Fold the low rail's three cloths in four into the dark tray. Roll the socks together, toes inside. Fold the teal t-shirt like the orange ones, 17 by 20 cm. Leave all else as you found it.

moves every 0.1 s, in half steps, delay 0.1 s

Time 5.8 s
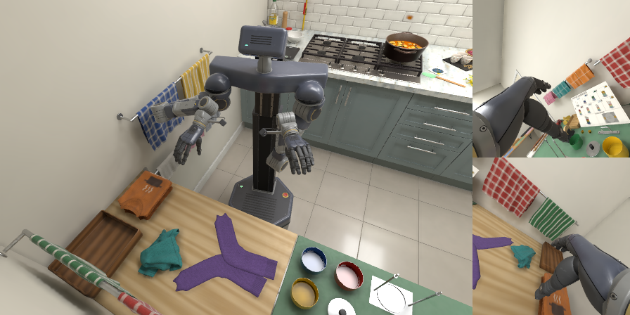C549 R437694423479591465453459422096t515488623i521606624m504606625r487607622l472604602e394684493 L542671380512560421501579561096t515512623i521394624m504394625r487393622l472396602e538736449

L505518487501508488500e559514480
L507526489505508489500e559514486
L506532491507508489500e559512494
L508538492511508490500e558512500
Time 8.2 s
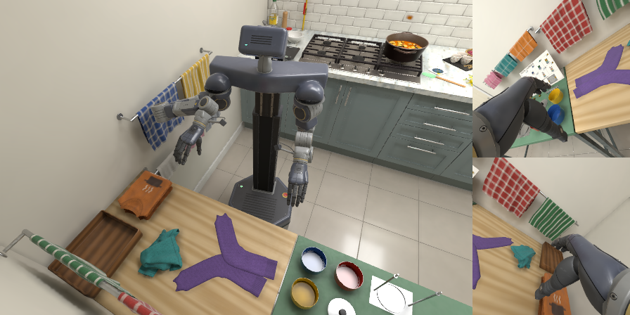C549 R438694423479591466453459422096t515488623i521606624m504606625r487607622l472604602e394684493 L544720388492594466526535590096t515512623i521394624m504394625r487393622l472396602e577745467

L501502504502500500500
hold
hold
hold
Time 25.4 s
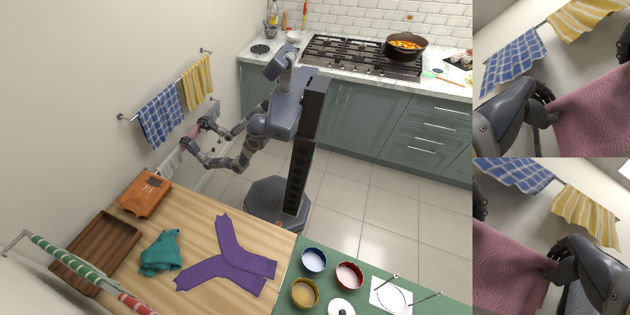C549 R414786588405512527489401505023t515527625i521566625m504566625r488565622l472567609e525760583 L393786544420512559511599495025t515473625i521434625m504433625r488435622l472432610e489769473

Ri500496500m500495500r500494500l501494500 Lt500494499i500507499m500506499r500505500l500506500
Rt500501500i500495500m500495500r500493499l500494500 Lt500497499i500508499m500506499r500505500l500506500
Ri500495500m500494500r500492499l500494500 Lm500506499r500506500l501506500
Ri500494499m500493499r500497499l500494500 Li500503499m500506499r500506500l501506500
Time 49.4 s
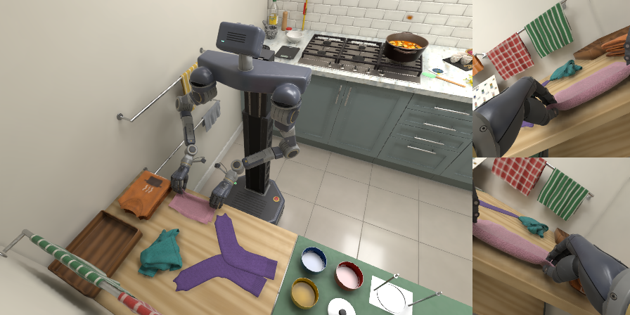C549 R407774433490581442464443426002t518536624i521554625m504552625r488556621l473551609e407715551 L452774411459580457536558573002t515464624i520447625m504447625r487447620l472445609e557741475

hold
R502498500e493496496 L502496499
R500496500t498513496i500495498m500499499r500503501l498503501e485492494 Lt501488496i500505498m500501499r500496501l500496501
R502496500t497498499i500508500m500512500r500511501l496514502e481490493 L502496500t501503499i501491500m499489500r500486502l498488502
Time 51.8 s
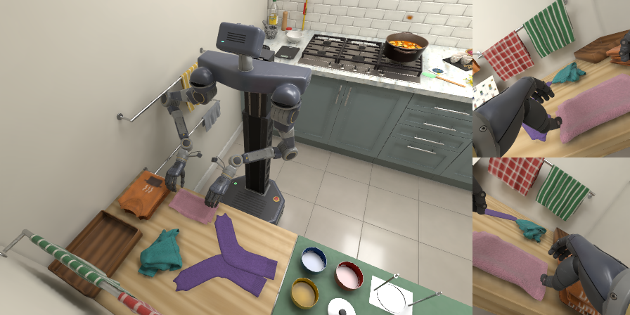C549 R405762431494585448461450423046t515516624i521578625m504577625r487578622l472580609e391701545 L451759408464586465539548579047t515484624i521422625m504422625r487422622l472420609e554742472

R502496499 L506536510
hold
hold
hold
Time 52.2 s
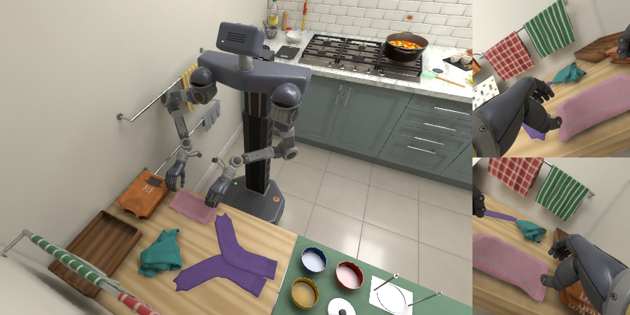C549 R406762431494585447461450423046t515516624i521578625m504577625r487578622l472580609e391701544 L451762408463585463538550578047t515484624i521422625m504422625r487422622l472420609e555742473

R502500499500500500500e505506505
Re515514512
R504500501e524522519
R503498503e524520519
hold
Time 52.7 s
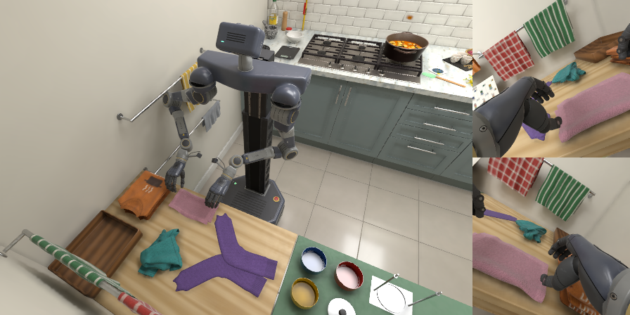C549 R406762431494585448461450423046t515516624i521578625m504577625r487578622l472580609e394704547 L451762408463585463538550578047t515484624i521422625m504422625r487422622l472420609e555742473

hold
hold
hold
B500502500
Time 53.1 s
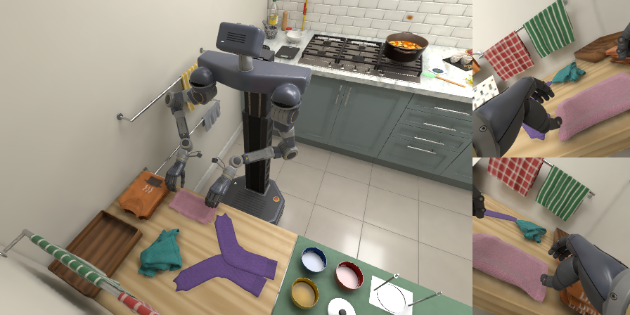C549 R406762431494585447461450423046t515516624i521578625m504577625r487578622l472580609e395705548 L451762408463585463538550578047t515484624i521422625m504422625r487422622l472420609e555742473

B500511500
B500526500
B500539500
B500542500
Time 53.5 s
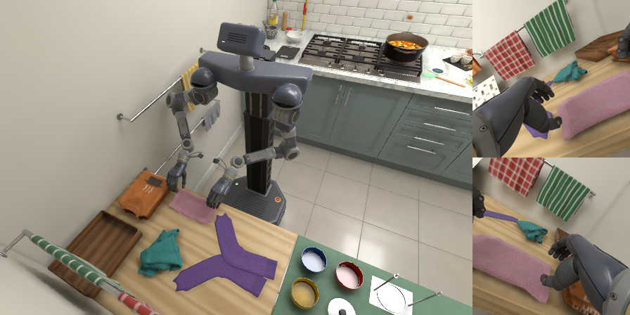C549 R409762429495585447460450423046t515516624i521578625m504577625r487578622l472580609e400705545 L455762407463585463538550578047t515484624i521422625m504422625r487422622l472420609e560742471

B500535500
B500519500
hold
hold
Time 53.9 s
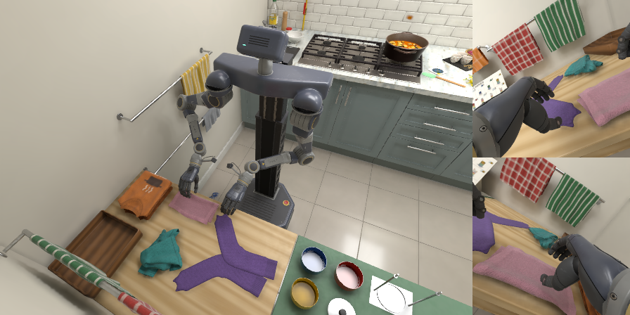C549 R426761420494585448461450423046t515516624i521578625m504577625r487578622l472580609e413705538 L471762398462585464538550578047t515484624i521422625m504422625r487422622l472420609e573742464

hold
hold
hold
hold
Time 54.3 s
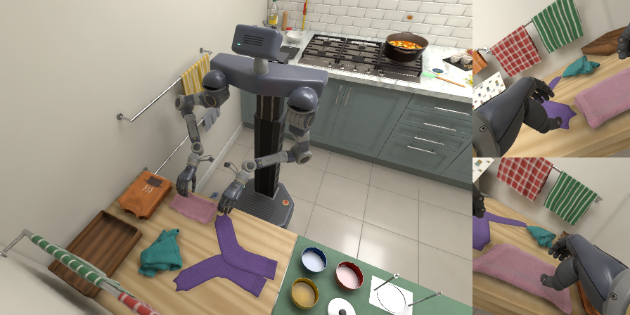C549 R422762422495585447461450423046t515516624i521578625m504577625r487578622l472580609e413705539 L468762400463585463538550578047t515484624i521422625m504422625r487422622l472420609e572742464

hold
hold
hold
hold
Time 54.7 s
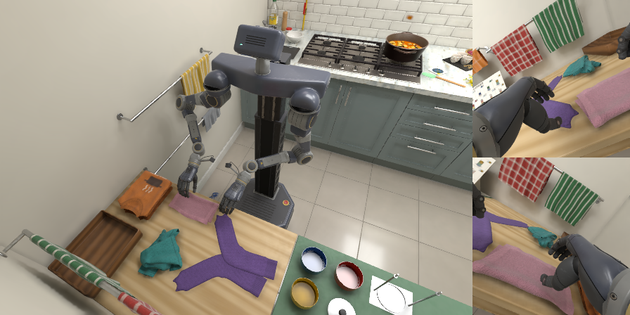C549 R423762422494585447461450423046t515516624i521578625m504577625r487578622l472580609e413705539 L469762399463585463538550578047t515484624i521422625m504422625r487422622l472420609e572742464

R504492501 L504492501
R504478501e498482500 L504480501e500482500
R502464500e500464500 L502464500e500464500
R502456500e500456500 L502454500e500456500
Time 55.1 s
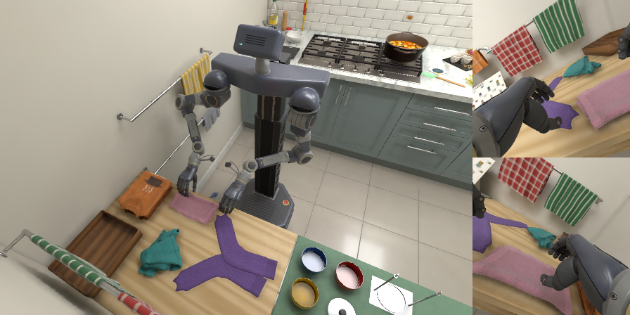C549 R423760422494585447461450423046t515516624i521578625m504577625r487578622l472580609e412703539 L469760399463585463538550578047t515484624i521422625m504422625r487422622l472420609e572740464

R502456500e498458500 L502454500e500458500
R502460500e500462500 L502462500e500460500
R502474500e504474501 L502478500e500468500
Re502490500
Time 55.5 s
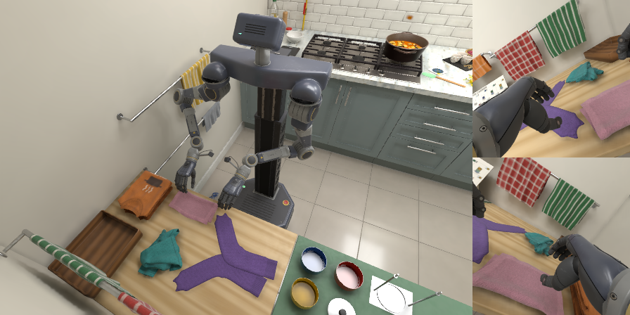C549 R423750422494585447461450423046t515516624i521578625m504577625r487578622l472580609e412694539 L469750399463585463538550578047t515484624i521422625m504422625r487422622l472420609e572731464

hold
hold
hold
R504498501
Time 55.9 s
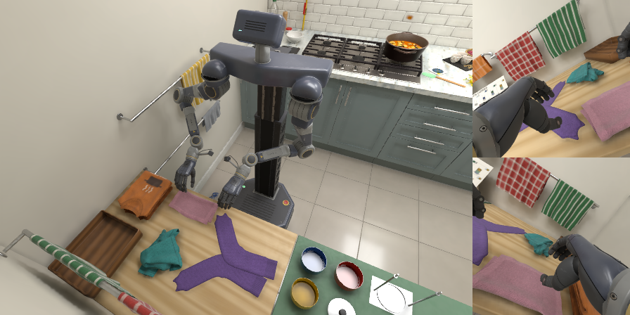C549 R423750422494585447461450423046t515516624i521578625m504577625r487578622l472580609e413693539 L469750399463585463538550578047t515484624i521422625m504422625r487422622l472420609e572729464

L504496499
L506496491500498498500
L512496476503492497500
L519492457505488495500
L527490443508486492500
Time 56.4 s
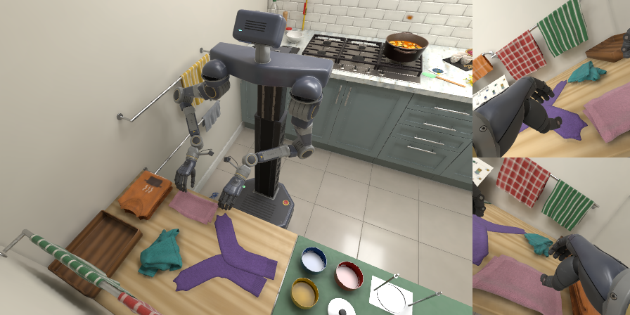C549 R423749422494585447461450423046t515516624i521578625m504577625r487578622l472580609e413693539 L470749397465586463537549579047t515484624i521422625m504422625r487422622l472420609e571730463

L533488434511486488500
L541486430516486486500
L547484429519488484500
L551480430520494485500e473502452
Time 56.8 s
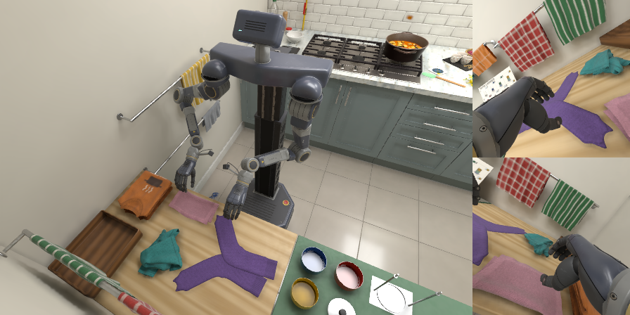C549 R423750422494585447461450423046t515516624i521578625m504577625r487578622l472580609e413693539 L477747383476592468531538587047t515484624i521422625m504422625r487422622l472420609e566731457

L555474438522502485500e479500443
L562468444523508483500e487496437
L556464457520516487500e493492436
L556460467518522488500e503490439
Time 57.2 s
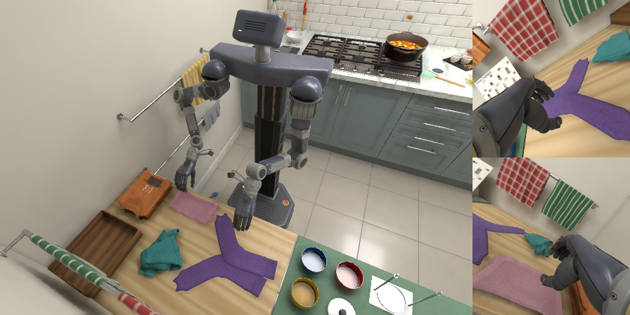C549 R423749422494585447461450423046t515516624i521578625m504577625r487578622l472580609e413693539 L489742369488598484535519592047t515484624i521422625m504422625r487422622l472420609e561731446

L555458477513528489500e509488440
L553458485511532490500e516486444
L551460492508532492500e521486452
L548462498504530491500e521486460
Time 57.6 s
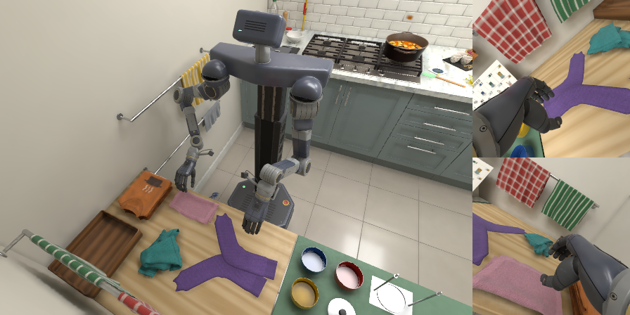C549 R423750422494585447461450423046t515516624i521578625m504577625r487578622l472580609e413693539 L501734364494600497554506584047t515484624i521422625m504422625r487422622l472420609e563728433

L541468502502526492500e521488468
L532476504501520496500e519490476
L520484503500514498500
L510492502
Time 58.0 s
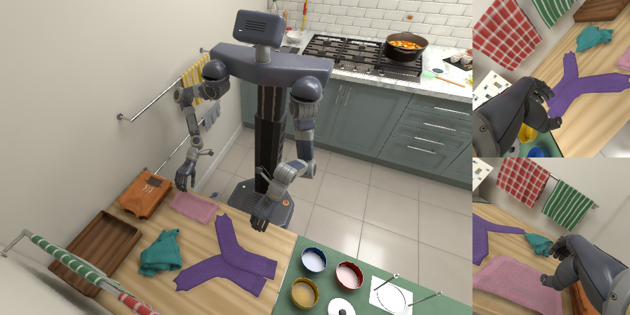C549 R423750422494585447461450423046t515516624i521578625m504577625r487578622l472580609e413693539 L510727364499600500570501571047t515484624i521422625m504422625r487422622l472420609e568726426

hold
hold
hold
R500498502
R494498499501502504500
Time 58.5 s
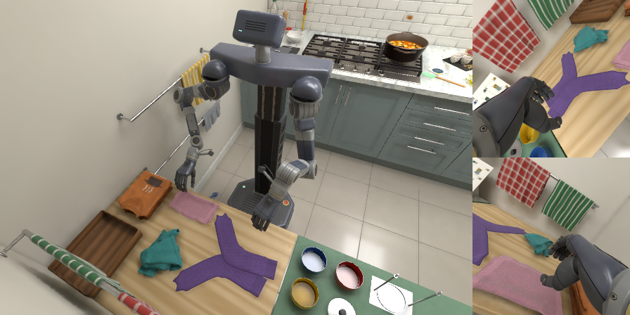C549 R423749422494585447461450423046t515516624i521578625m504577625r487578622l472580609e413693539 L511726364500600500572500569047t515484624i521422625m504422625r487422622l472420609e568725425

R485496494502504507500e498504493
R477494492502504509500e500506494
R468494490503506513500e497506489
R460492488504508517500e496508484
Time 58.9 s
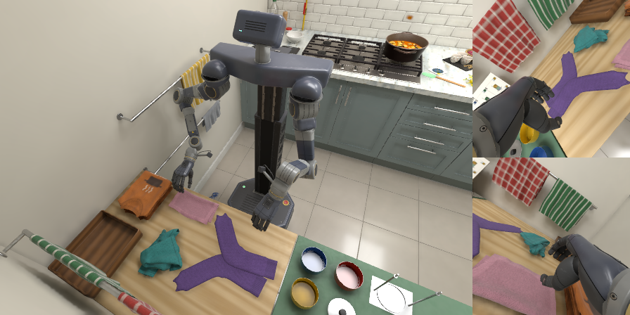C549 R419749420488585449462449423046t515516624i521578625m504577625r487578622l472580609e412693538 L511726364500600500572500569047t515484624i521422625m504422625r487422622l472420609e568725426

R454490486508510518500e496510483
R448490487509510521500e495510480
R444490486511512521500e495512478
R441490489515514520500e496516474
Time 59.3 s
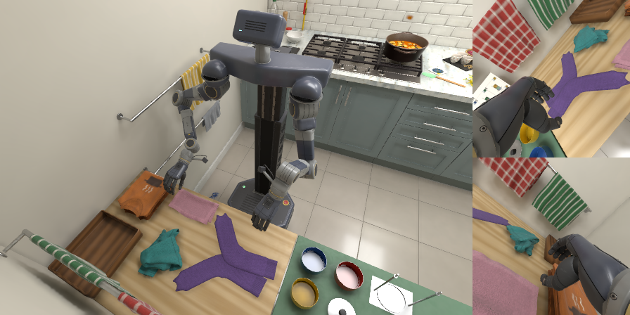C549 R407747417472585456464448423046t515516624i521578625m504577625r487578622l472580609e411695534 L511726364500600500572500569047t515484624i521422625m504422625r487422622l472420609e568725426

R440490491519514521500e497516472
R442492493524512520500e497516470
R445496496527512517500e498518468
R452500500530510514500e498520467
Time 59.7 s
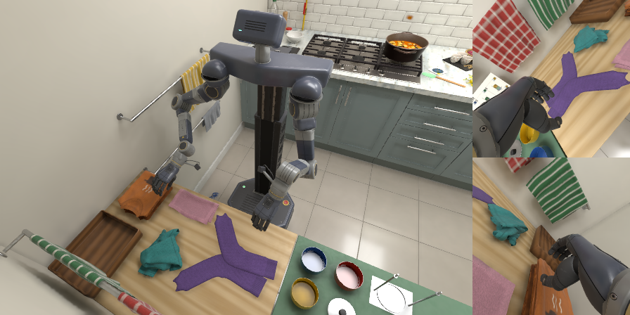C549 R393745415455585473463455419046t515516624i521578625m504577625r487578622l472580609e411698528 L511726364500600500572500569047t515484624i521422625m504422625r487422622l472420609e568725426

R460502502535506509500e501518465
R467504506538504506500e503518464
R480508507539498500500e503520464
R492512506541492494500e504520462
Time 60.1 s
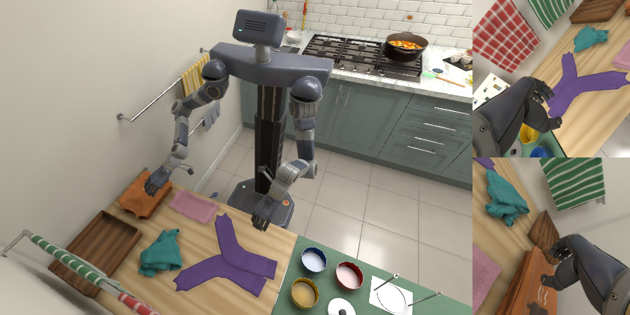C549 R384747417450587499461477411046t515516624i521578625m504577625r487578622l472580609e411702521 L511726364500600500572500569047t515484624i521422625m504422625r487422622l472420609e568725426

R505514505540486490500e506520462
R517514506539480485500e507518463
R525514506538472481500e506514462
R532512504536466478500e504510460
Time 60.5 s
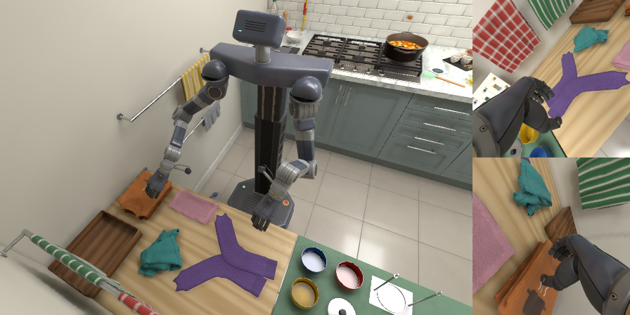C549 R386750419458588520473509404046t515516624i521578625m504577625r487578622l472580609e412706513 L511726364500600500572500569047t515484624i521422625m504422625r487422622l472420609e568725426

R541508500533460475500e504510460
R550502498528456472500e506510460
R553496495522452471500e505508464
R555492493514448470500e506508467
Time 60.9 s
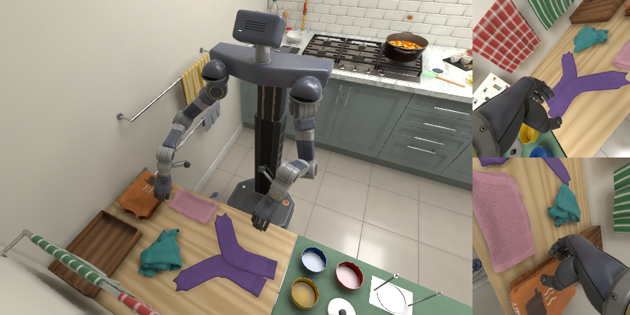C549 R395752419468590530507534406046t515516624i521578625m504577625r487578622l472580609e413709505 L511726364500600500572500569047t515484624i521422625m504422625r487422622l472420609e568725426

R558488492508448469500e508508469
R556484492504448470500e508506469
R554480489497448472500e507506471
R552478491492452473500e509506473
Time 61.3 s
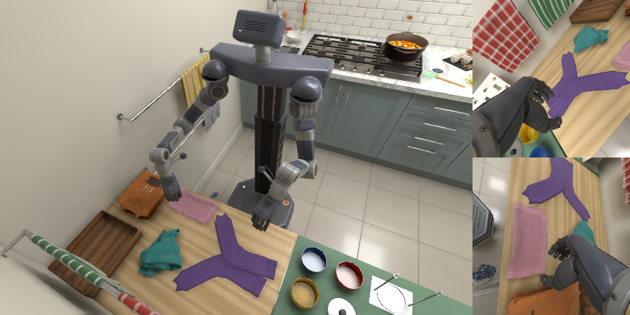C549 R408749416478595523551531420046t515516624i521578625m504577625r487578622l472580609e415711498 L511726364500600500572500569047t515484624i521422625m504422625r487422622l472420609e568725426

R548476491490456475500e508504475
R541476492489460479500e508502477
R537478493488464481500e507502481
R533480494488470482500e504502484
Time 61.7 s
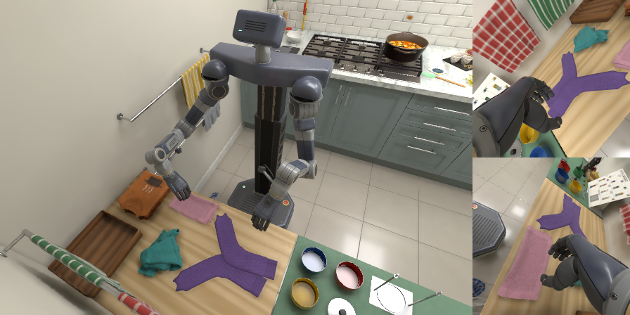C549 R419744414490599510579514440046t515516624i521578625m504577625r487578622l472580609e417712493 L511726364500600500572500569047t515484624i521422625m504422625r487422622l472420609e568725426

R526484496489476487500e503502488
R519486497490482489500e504502491
R513490499494488492500e504502493
R506494500497494497500
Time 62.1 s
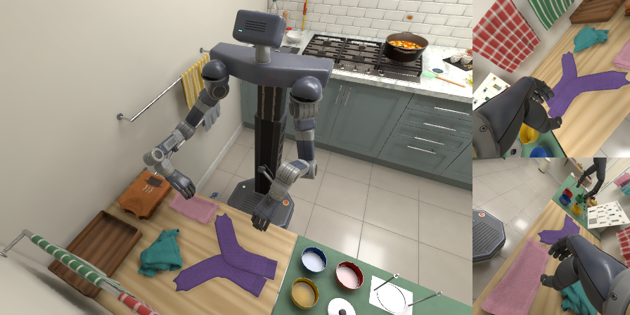C549 R424741412499600501589501454046t515516624i521578625m504577625r487578622l472580609e418713490 L511726364500600500572500569047t515484624i521422625m504422625r487422622l472420609e568725426

R504498501
hold
hold
R501502502t500499500m500501500r500501500l500501500
R501518502t500491500i500509500m500509500r500509500l500509500
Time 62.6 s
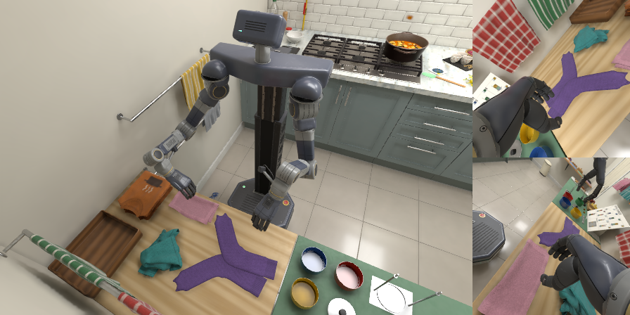C549 R425741412500600500590500456046t515516624i521578625m504577625r487578622l472580609e419713490 L511726364500600500572500569047t515484624i521422625m504422625r487422622l472420609e568725426

R501536502t500486500i500514500m500514500r500514500l500513498
R501544502l500510498
R501546504i500506500
R501546504
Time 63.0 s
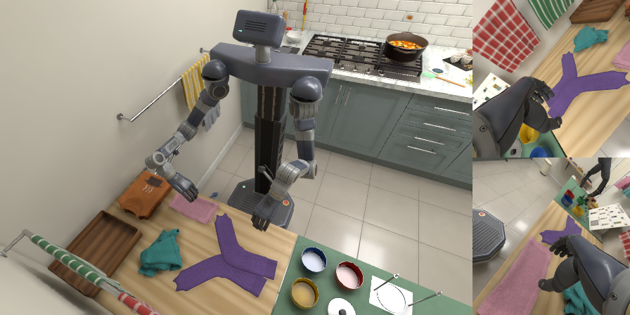C549 R425748412500600500590500456071t515504624i521590625m504590625r487591622l472592608e421715491 L511726364500600500572500569047t515484624i521422625m504422625r487422622l472420609e568725426

R503544503
R503544503
R501544502
R501544502
